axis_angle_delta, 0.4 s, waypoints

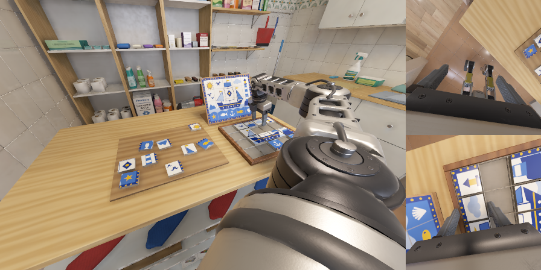R 253 -751 34, -13 -23 -96, -87 50 0, 66. L 376 145 246, 0 0 -100, 0 -100 0, 110. Base. Head -52 36. Camera 94 -69 389, 50 -64 -58, -78 -62 0

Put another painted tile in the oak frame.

right position: -0.1 0.4 1.4; rotation: 0.33 0.84 0.43 0.1
left position: 0.0 0.0 0.0
base: 0.0 0.0 0.0
head: 0.3 0.0
